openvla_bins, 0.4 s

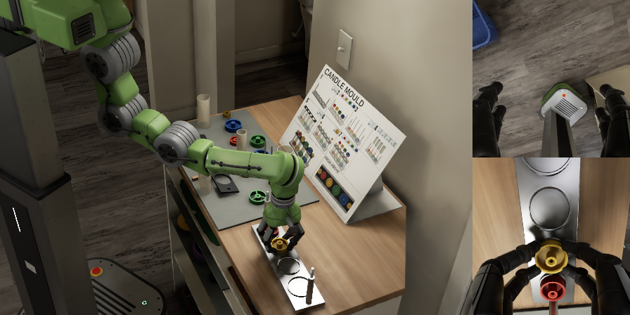R 115 226 1610, -1 79 62, -95 19 -25, 26, tips 19 -21 146, 18 21 146, -18 22 146, -18 -22 146. L -693 -395 2212, -1 79 61, 100 -1 2, 126, tips 18 74 147, 18 -74 147, -18 -74 147, -18 74 147. Base. Camera 1200, 0 -79 -61

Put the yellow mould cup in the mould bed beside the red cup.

128 129 129 128 128 128 62 128 120 130 128 139 131 128 140 131 128 116 131 128 128 128 128 128 128 255 128 128 128 128 128 128 128 128 128 128 128 128 128 128 128
